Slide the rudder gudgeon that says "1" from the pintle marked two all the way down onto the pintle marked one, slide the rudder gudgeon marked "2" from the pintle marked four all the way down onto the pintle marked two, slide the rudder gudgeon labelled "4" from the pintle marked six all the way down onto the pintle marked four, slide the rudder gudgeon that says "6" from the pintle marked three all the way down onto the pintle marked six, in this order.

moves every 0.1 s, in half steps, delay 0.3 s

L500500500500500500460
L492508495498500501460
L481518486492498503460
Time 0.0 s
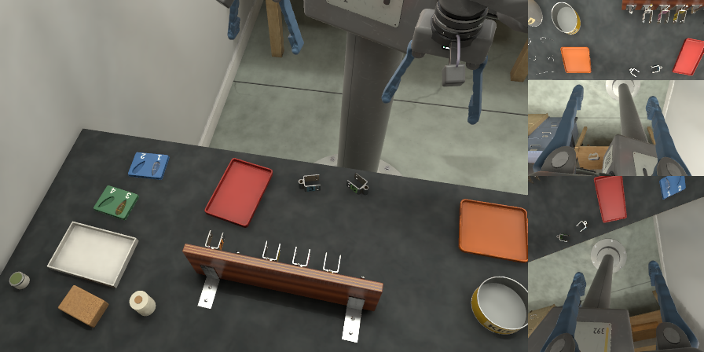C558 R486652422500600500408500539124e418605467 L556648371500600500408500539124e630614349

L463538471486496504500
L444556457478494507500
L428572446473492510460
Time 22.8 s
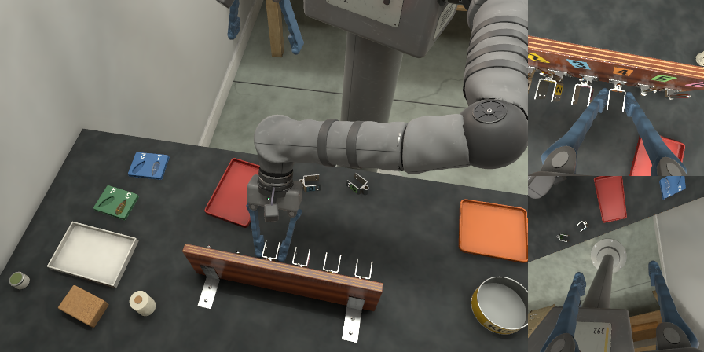C558 R486652422500600500408500539124e418605467 L484715334488587452403500523029e568633344

L501504502500500500517
L501502502
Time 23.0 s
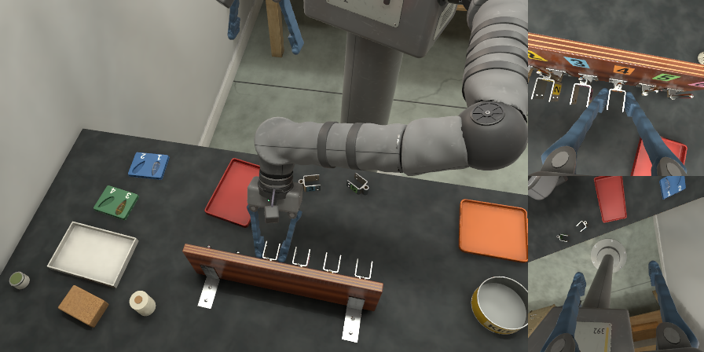C558 R486652422500600500408500539124e418605467 L484716334488587452403500523029e568633344

hold
L501500502
L501496502
L500488500
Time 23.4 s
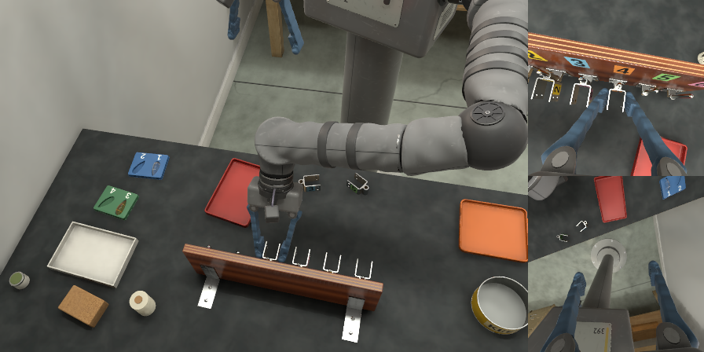C558 R486652422500600500408500539124e418605467 L484716334488587452403500523028e568633344

L503480508
L506468520
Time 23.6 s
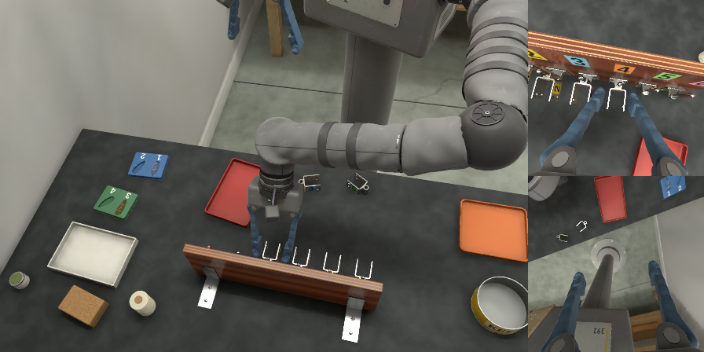C558 R486652422500600500408500539124e418605467 L484716334488587452403500523046e568634344

L515442535
L528422544e521450499
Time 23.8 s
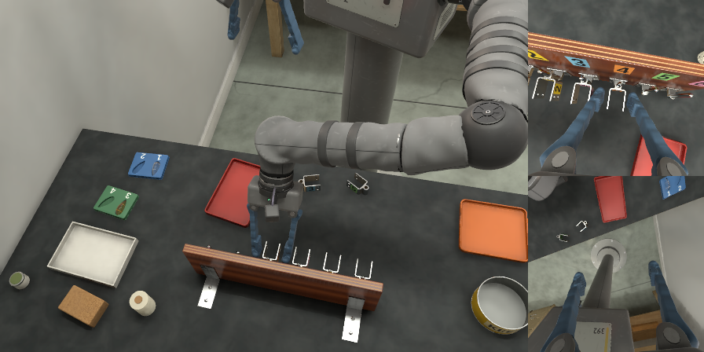C558 R486652422500600500408500539124e418605467 L484715334488587452403500523046e568633344

L556434526
L583466500499500498500
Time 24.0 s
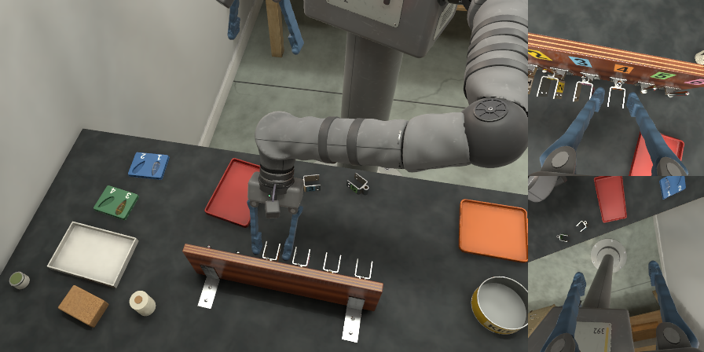C558 R486652422500600500408500539124e418605467 L485713335488587452403500523046e569632344

L586496483
L572508479
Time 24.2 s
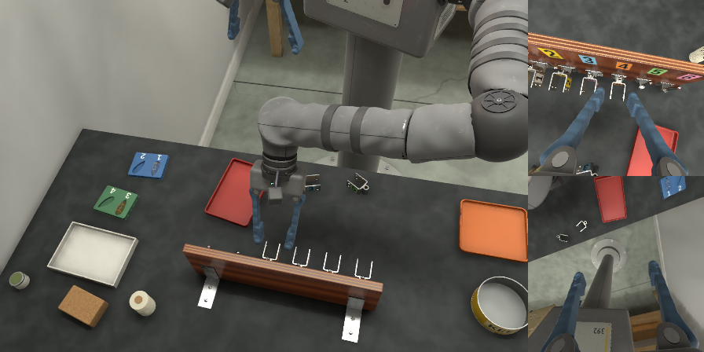C558 R486652422500600500408500539124e418605467 L487707339488587452403499523046e570628344

L544508487
hold
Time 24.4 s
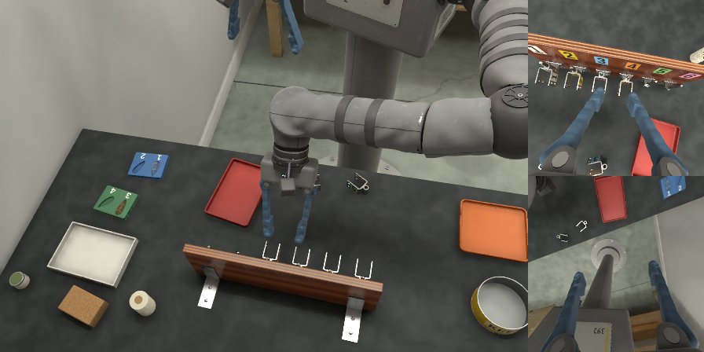C558 R486652422500600500408500539124e418605467 L493704339488587452403500524046e575625343

L510502496
hold
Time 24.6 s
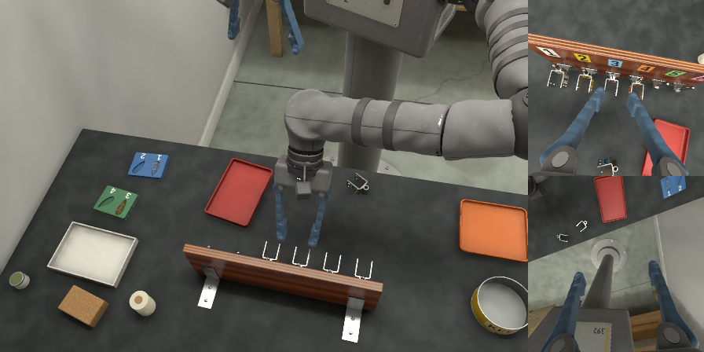C558 R486652422500600500408500539124e418605467 L499705337488587451403500524046e581625342

hold
hold
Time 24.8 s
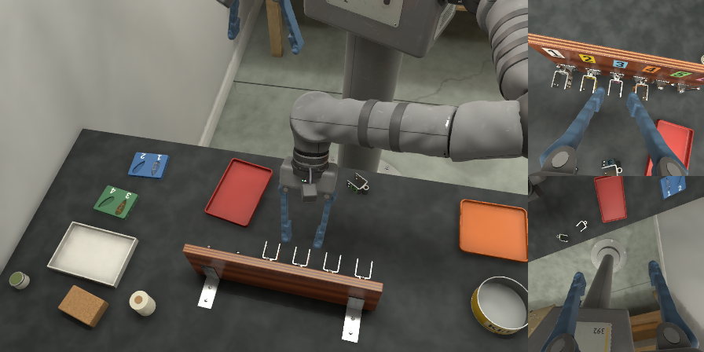C558 R486652422500600500408500539124e418605467 L500705337488587451403500524046e583625341

L499514491
L497528483
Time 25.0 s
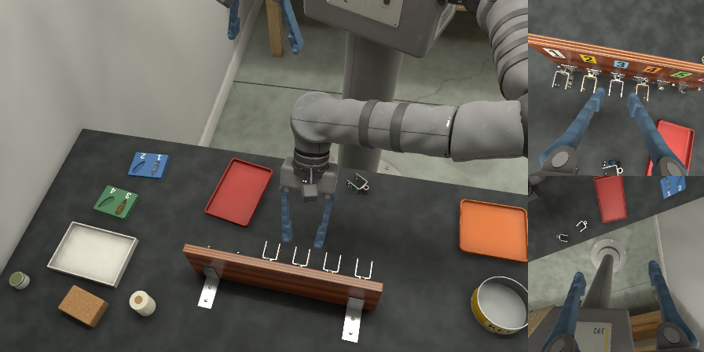C558 R486652422500600500408500539124e418605467 L501705336488587451403500524046e584625341

L495544473
L492552469
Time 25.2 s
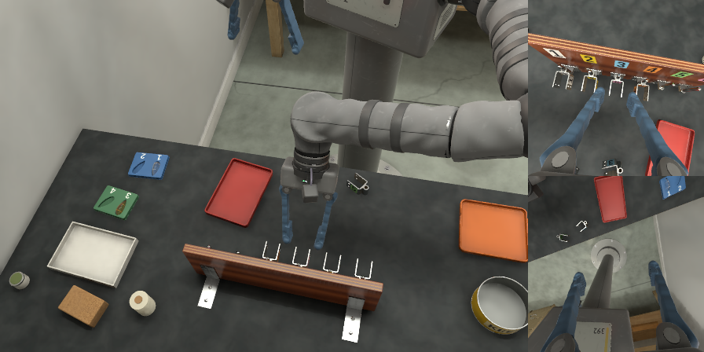C558 R486652422500600500408500539124e418605467 L501705336488587451403500523046e584625341

L492548469
L496542474
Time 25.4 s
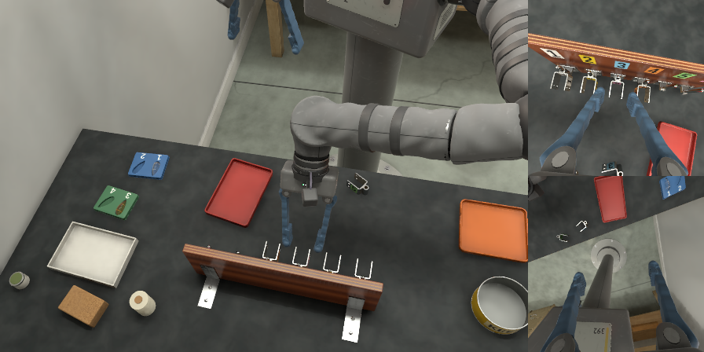C558 R486652422500600500408500539124e418605467 L500707335489587452403500523046e584626341

L497526483
L499516491
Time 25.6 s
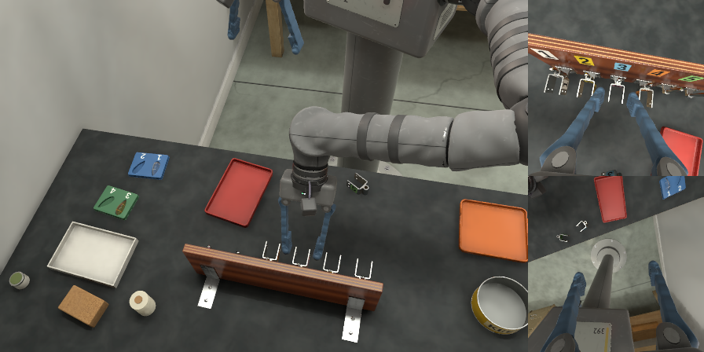C558 R486652422500600500408500539124e418605467 L500711333489587452403500523046e583628341

hold
L499502498500500500460
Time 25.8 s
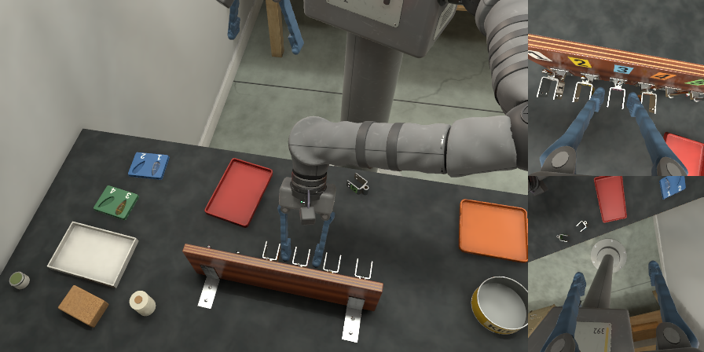C558 R486652422500600500408500539124e418604467 L499715330489587452403500523046e583630341

L500500500500500500460
L500500500500500500460
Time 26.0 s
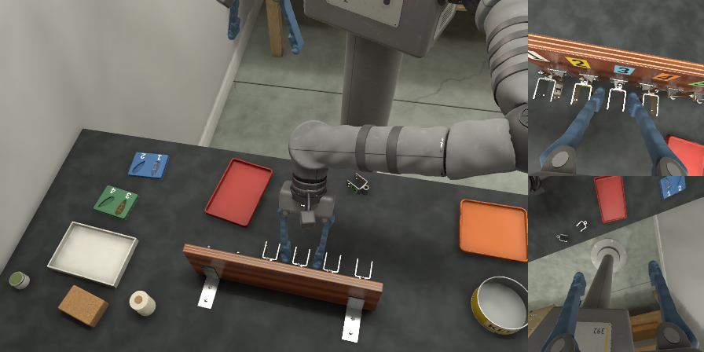C558 R486652422500600500408500539124e418604467 L499716330489587452403500523046e583632341

hold
hold
L500500500500500500468
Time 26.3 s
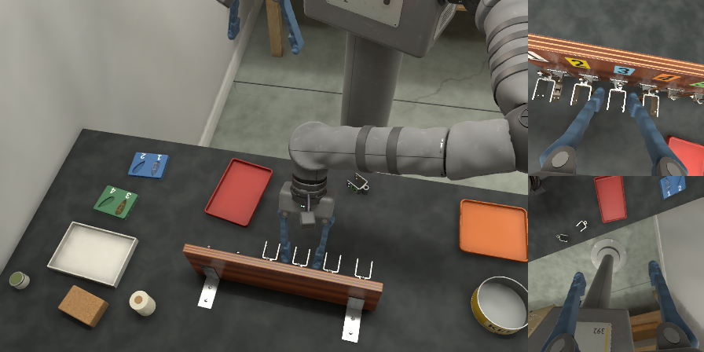C558 R486652422500600500408500539124e418605467 L499716330489587452403500523046e583632341

L500498500
L500486500
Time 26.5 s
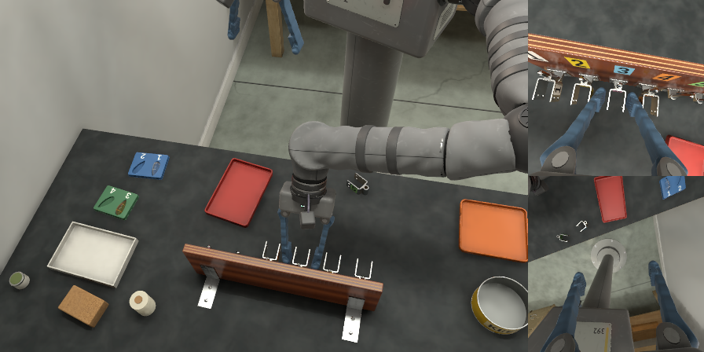C558 R486652422500600500408500539124e418605467 L499716330489587452403500523032e583632341

L500470500
L500446500
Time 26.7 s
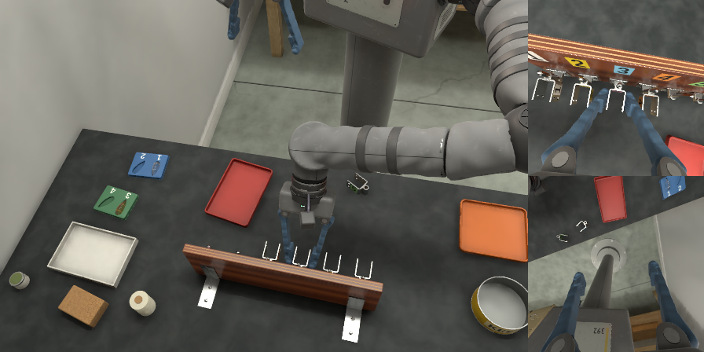C558 R486652422500600500408500539124e418605467 L499716330488587452403500524029e583632341

L500430500e513466501
L500426500e513464501
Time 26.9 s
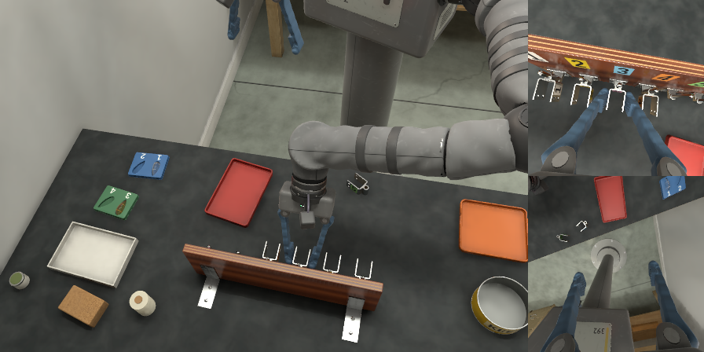C558 R486652422500600500408500539124e418605467 L499715330489587452403500523029e583632341

L497434502e507466503
L477454505
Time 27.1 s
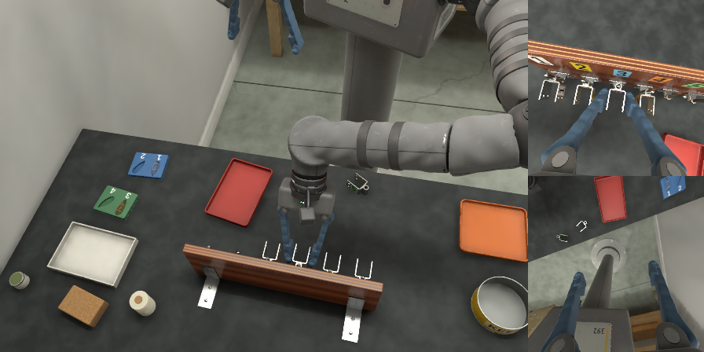C558 R486652422500600500408500539124e418605467 L499711330489587451403500524029e583630341

L451472512
L414486521
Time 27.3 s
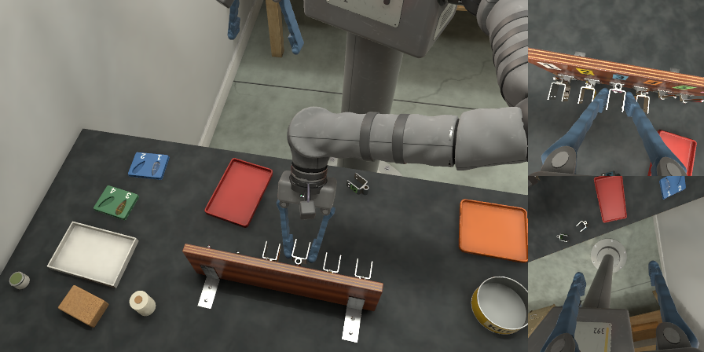C558 R486652422500600500408500539124e418605467 L499705330488587452403500524029e584627341

L383492529
L363496534
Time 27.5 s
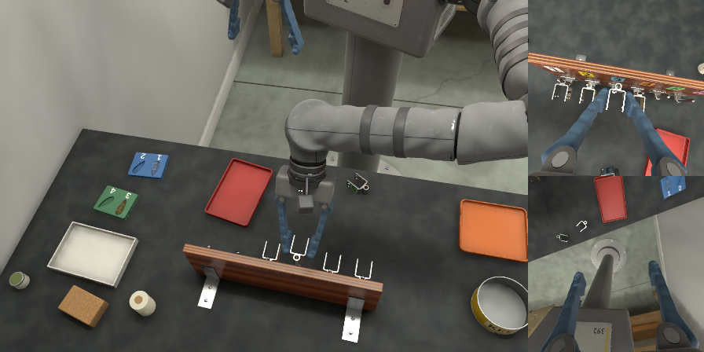C558 R486652422500600500408500539124e418605467 L498701330488587452403500523029e584624341

L353502536
L349508538
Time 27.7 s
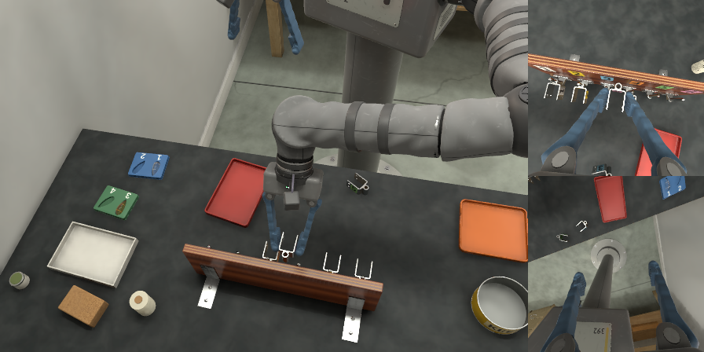C558 R486652422500600500408500539124e418604467 L491700332489587452403501523029e579623342

L354514538e369534562
L377516530
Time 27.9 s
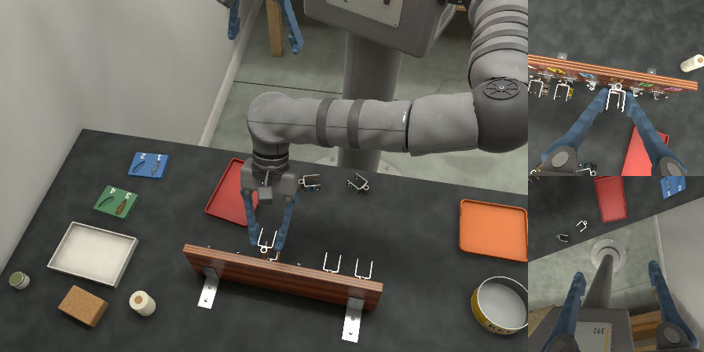C558 R486652422500600500408500539124e418604467 L480700334489587452403501523029e569623345

L410516522
L446512513
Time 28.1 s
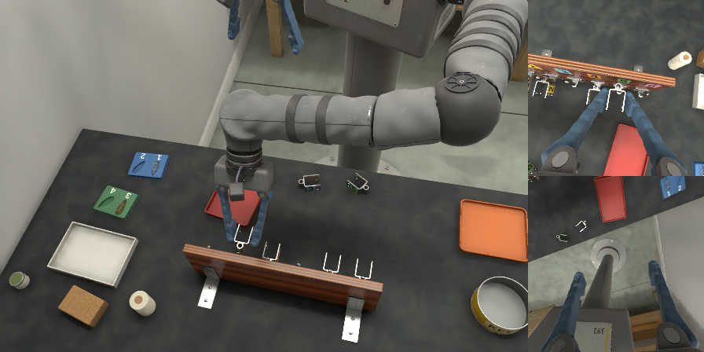C558 R486652422500600500408500539124e418604467 L469701337490587452403501523029e558624349

hold
L489504502501500502500
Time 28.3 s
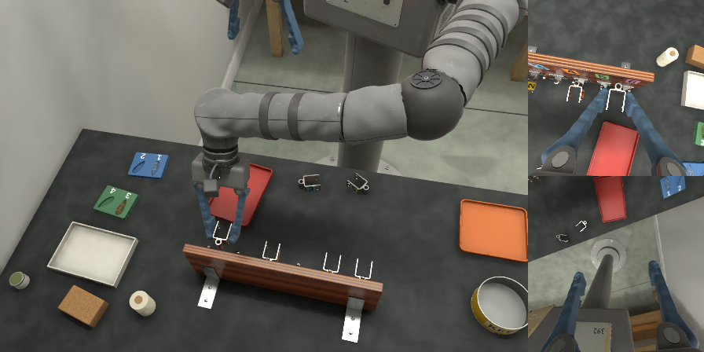C558 R486652422500600500408500539124e418604467 L459702340490587452403501523029e548627354

hold
L498500501
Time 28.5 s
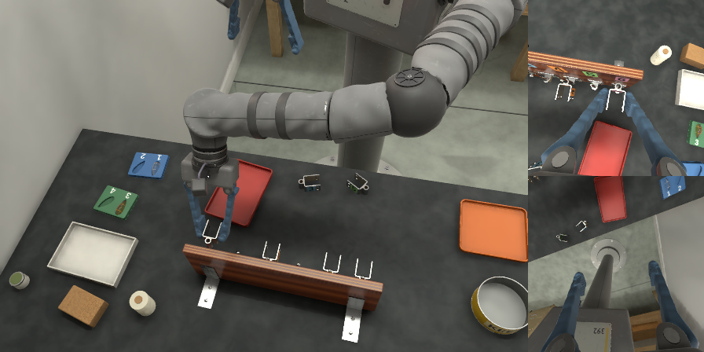C558 R486652422500600500408500539124e418604467 L455703341489587452403501523029e543629357

hold
hold
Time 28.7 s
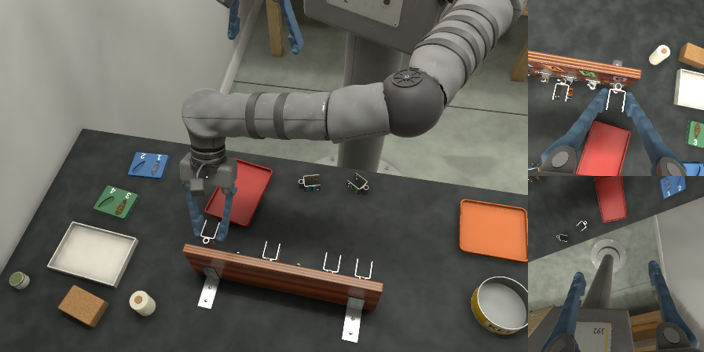C558 R486652422500600500408500539124e418604467 L454703341489587452403500523029e542629358

L500504500
L498510501
L498516501
L498522501
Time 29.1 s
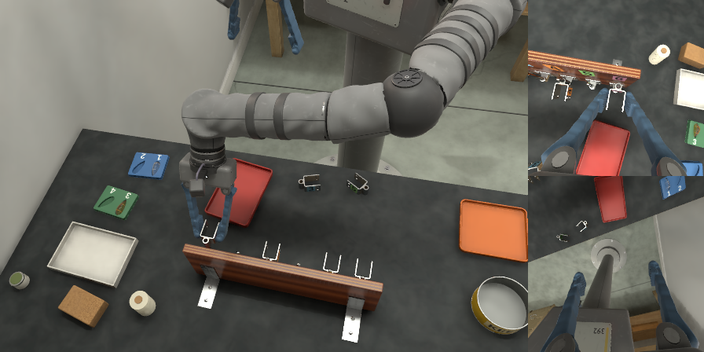C558 R486652422500600500408500539124e418605467 L454703341489587452403500523029e542630358

L500528500
L500536500
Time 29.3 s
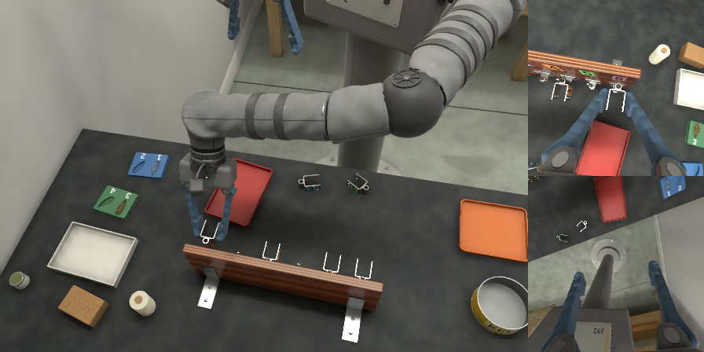C558 R486652422500600500408500539124e418605467 L454704341489587452403500523029e542630358

L500540500
L500542500
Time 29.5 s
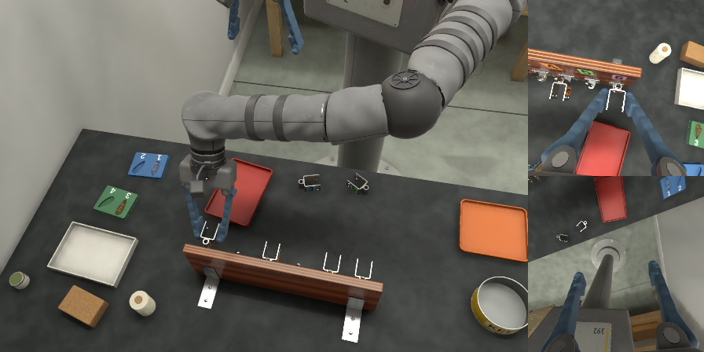C558 R486652422500600500408500539124e418605467 L454705341489587452403500523029e542631358

L500538500
L500536500
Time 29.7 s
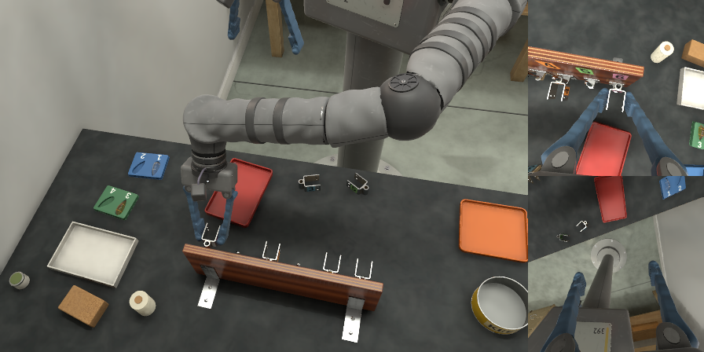C558 R486652422500600500408500539124e418605467 L454708341489587452403500523029e541632358

L498528501
L498520501
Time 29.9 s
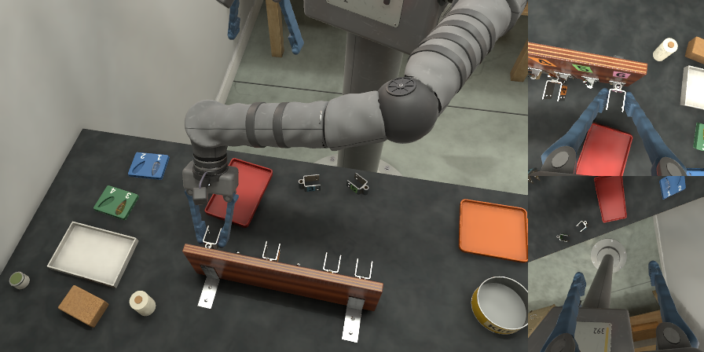C558 R486652422500600500408500539124e418605467 L454711341489587452403500523029e541634358

L498512501
hold
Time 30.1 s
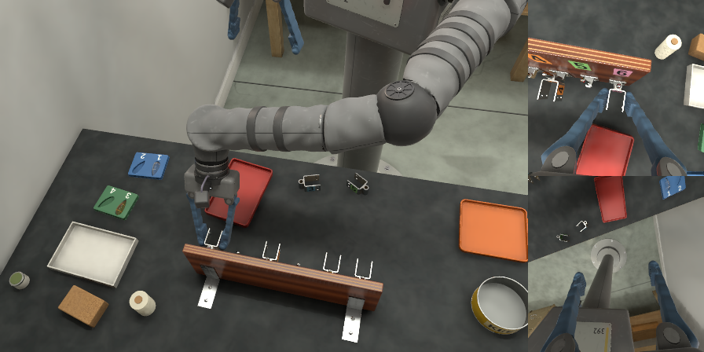C558 R486652422500600500408500539124e418605467 L454714341489587452403500523029e541636358

hold
L500504500500502500517
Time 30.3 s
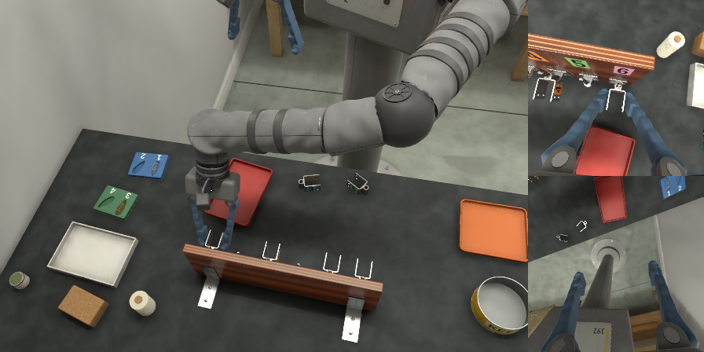C558 R486652422500600500408500539124e418605467 L454716341489587452403500523029e541637358

hold
L500502500
L500500500
L500492500
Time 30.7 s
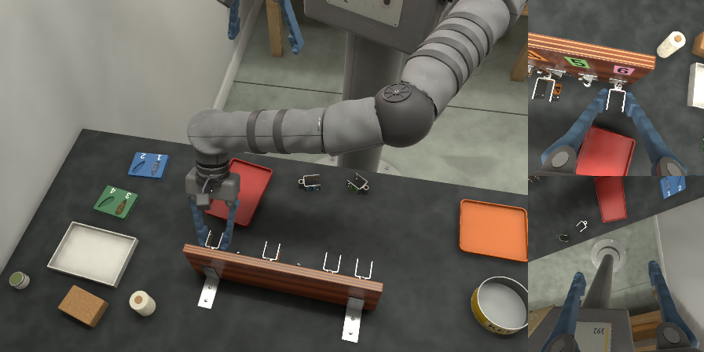C558 R486652422500600500408500539124e418605467 L454716341489587452403500523028e540637358

L501488502
L503482508
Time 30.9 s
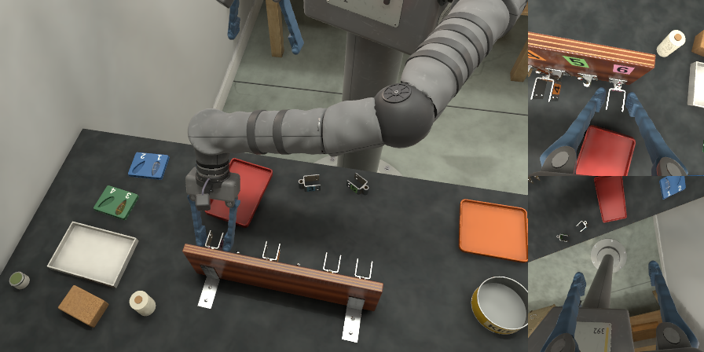C558 R486652422500600500408500539124e418605467 L454716341489587452403500524045e540637358

L506472520
L509446537
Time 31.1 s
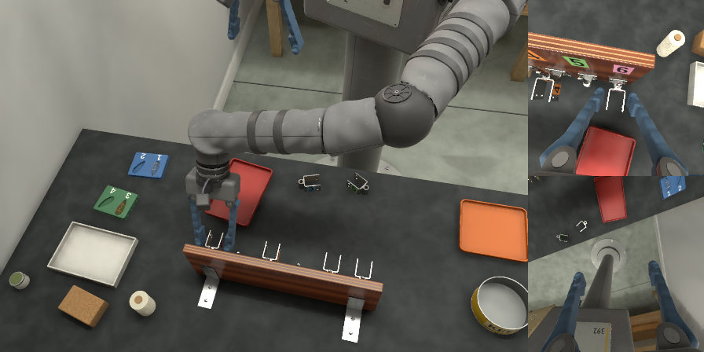C558 R486652422500600500408500539124e418605467 L454716341488587452403500524046e541637358

L513418554
L517402572e504432502
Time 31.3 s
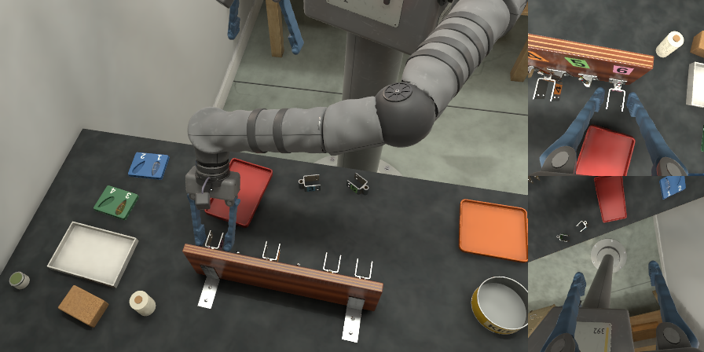C558 R486652422500600500408500539124e418605467 L454715341488587452403500524046e541636358

L521396586
L523402592
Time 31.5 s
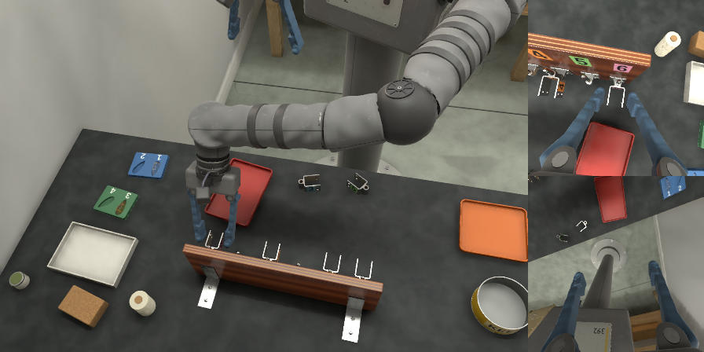C558 R486652422500600500408500539124e418605467 L454712343488587452403500524046e541634358

L523410592
L519430578
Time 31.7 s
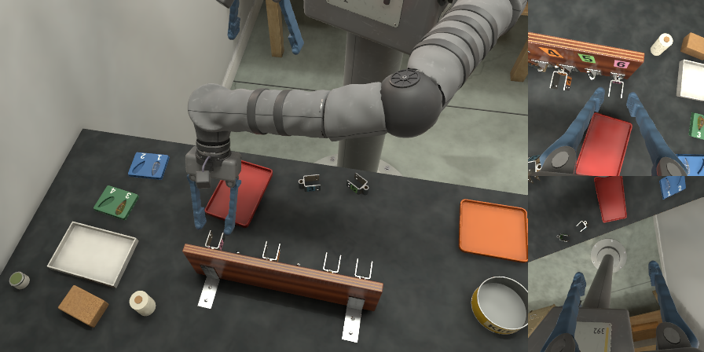C558 R486652422500600500408500539124e418605467 L455705348488587452403500524046e542629358

L514450560
L508470535
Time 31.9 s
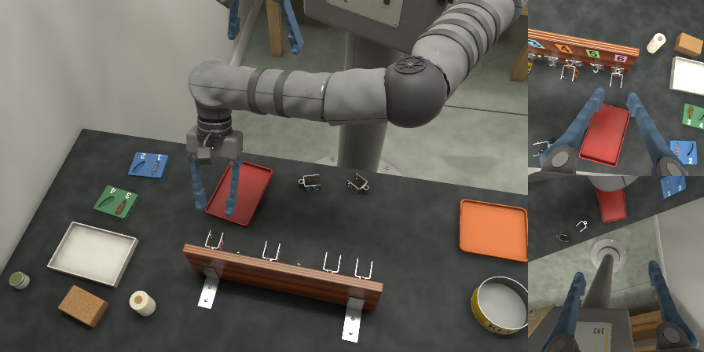C558 R486652422500600500408500539124e418605467 L457697355488587452403500524046e542623358

hold
hold
